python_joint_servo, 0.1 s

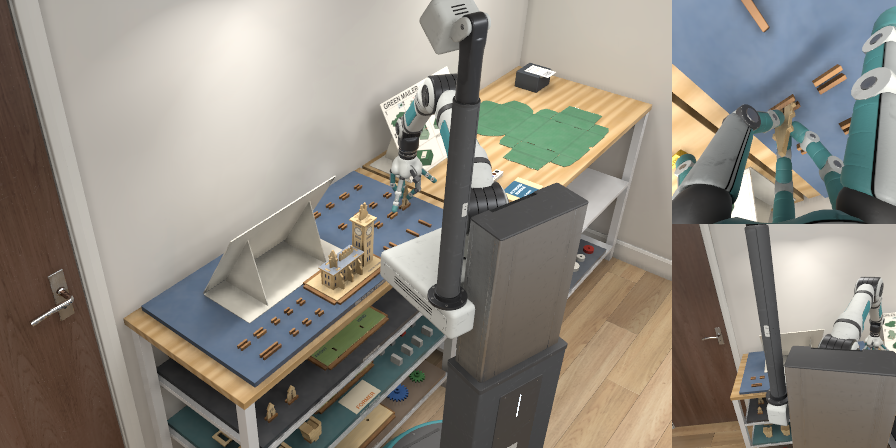R joints 22 60 76 0 44 -39, 653 -240 71, 1 0 -100, 96 29 0, 9, tips 0 -13 146, 110 -36 132, 8 10 147, -7 10 147, -113 -36 129. Torso joints 794. Base. Camera -1023 1081 1461, 69 -43 -58, -54 -84 -1
arm.servo_j([0.386, 1.043, 1.322, 0.000, 0.768, -0.685])
arm.gripper.move(0.009)
arm.move_thumb(0.000, -0.013, 0.146)
arm.move_index(0.110, -0.036, 0.132)
arm.move_middle(0.008, 0.010, 0.147)
arm.move_ring(-0.007, 0.010, 0.147)
arm.move_little(-0.113, -0.036, 0.129)
torso.move(0.794)
base.move(0.000, 0.000, 0.000)

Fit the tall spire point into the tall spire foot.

arm.gripper.move(0.000)
arm.move_thumb(0.000, -0.009, 0.147)
arm.move_index(0.113, -0.037, 0.129)
arm.move_middle(0.004, 0.006, 0.146)
arm.move_ring(-0.004, 0.006, 0.146)
